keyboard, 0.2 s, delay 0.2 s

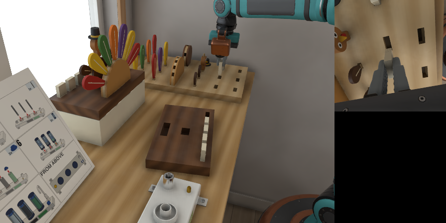R 229 456 1155, 1 100 1, 95 -1 -30, 11. Base. Camera 554, 1 51 86, 100 -3 0

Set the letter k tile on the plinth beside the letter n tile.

> a11 r3 s44 q1 x11
